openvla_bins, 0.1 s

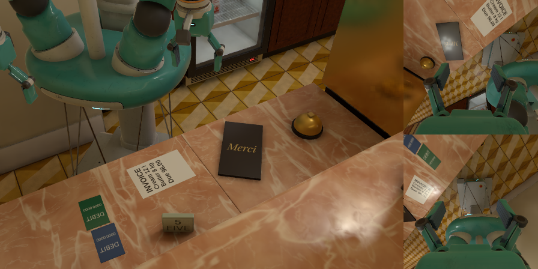R -400 -80 813, -2 71 71, -97 -19 16, 96. L -11 -155 857, 3 71 70, -97 -15 20, 81. Camera 785, 2 -71 -71

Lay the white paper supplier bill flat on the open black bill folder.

128 128 128 128 128 128 255 122 143 136 126 137 116 108
